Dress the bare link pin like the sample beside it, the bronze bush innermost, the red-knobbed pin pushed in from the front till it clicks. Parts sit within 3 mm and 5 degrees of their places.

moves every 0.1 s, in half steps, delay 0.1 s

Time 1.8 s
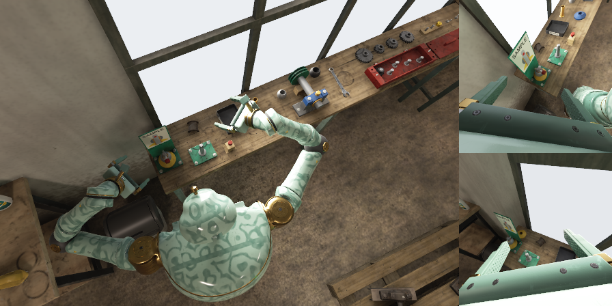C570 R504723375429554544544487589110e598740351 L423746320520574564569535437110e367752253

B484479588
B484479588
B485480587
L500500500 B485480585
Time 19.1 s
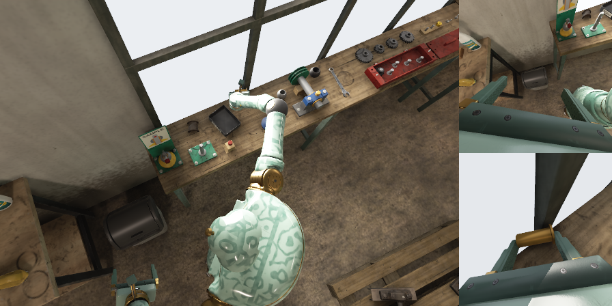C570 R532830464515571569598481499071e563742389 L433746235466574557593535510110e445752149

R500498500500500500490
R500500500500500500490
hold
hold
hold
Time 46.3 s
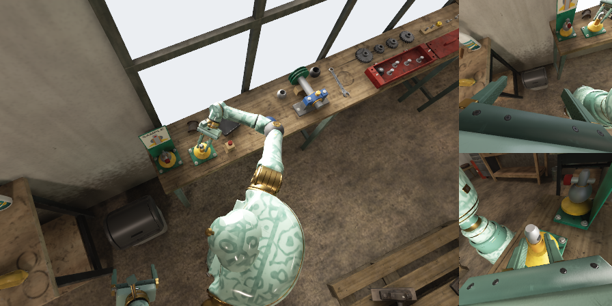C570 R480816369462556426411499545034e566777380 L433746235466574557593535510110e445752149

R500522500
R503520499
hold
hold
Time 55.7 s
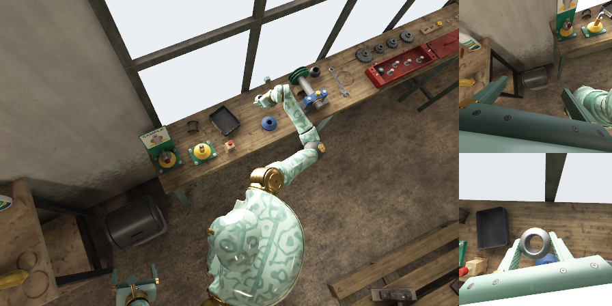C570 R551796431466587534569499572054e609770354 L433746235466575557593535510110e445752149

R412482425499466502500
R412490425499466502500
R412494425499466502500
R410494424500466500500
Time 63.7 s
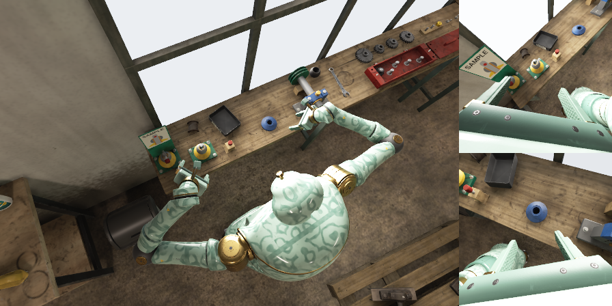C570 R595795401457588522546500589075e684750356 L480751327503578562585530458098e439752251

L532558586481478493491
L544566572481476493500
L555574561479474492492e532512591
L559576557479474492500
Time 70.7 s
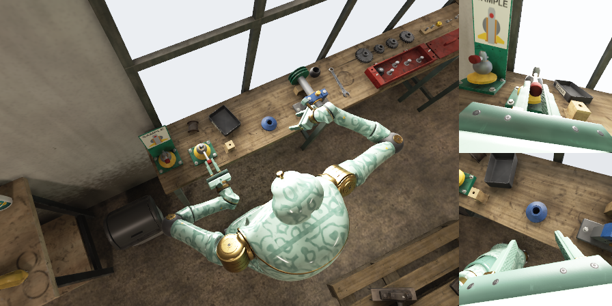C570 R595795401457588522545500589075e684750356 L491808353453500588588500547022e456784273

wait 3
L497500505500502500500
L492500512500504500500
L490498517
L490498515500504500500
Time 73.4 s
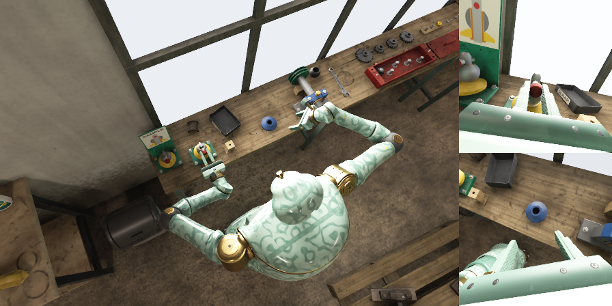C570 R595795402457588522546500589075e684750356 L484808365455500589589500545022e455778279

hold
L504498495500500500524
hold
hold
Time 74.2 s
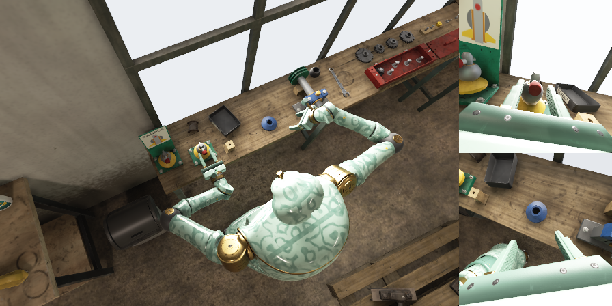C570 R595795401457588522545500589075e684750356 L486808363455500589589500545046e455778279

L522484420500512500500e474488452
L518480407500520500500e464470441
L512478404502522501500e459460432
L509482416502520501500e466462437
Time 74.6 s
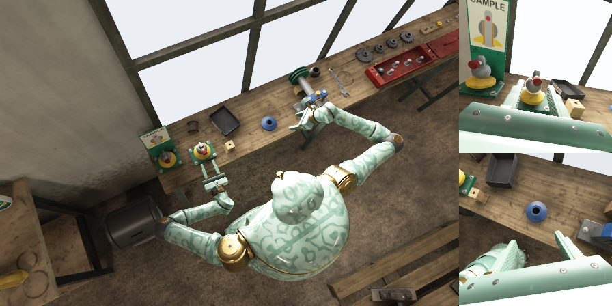C570 R595795401457588522545500589075e684750356 L490805346464501593593500536046e450776269

L506486436500516500500e476470447
L504490460500510500500e486484460
hold
hold
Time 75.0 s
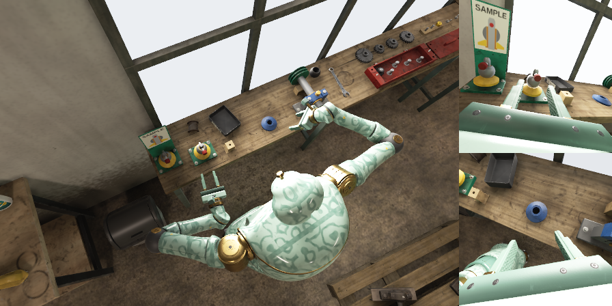C570 R595795401457588522546500589075e684750356 L490802335473501596596500527046e445770258

hold
hold
hold
hold
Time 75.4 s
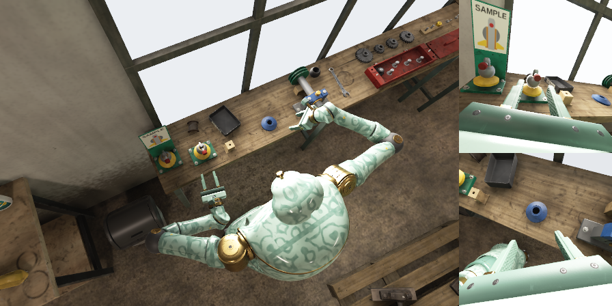C570 R595795401457588522546500589075e684750356 L490802335473500596596500527046e445770257

hold
hold
hold
hold
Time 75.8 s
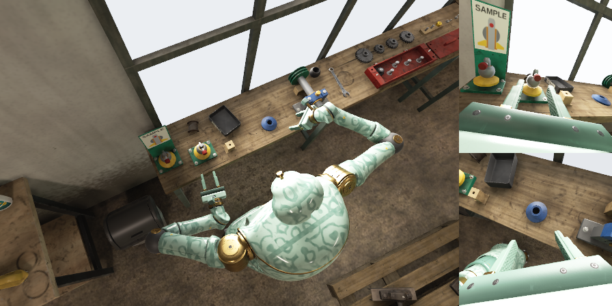C570 R595795401457588522545500589075e684750356 L490802335473500596596500527046e445770257

done
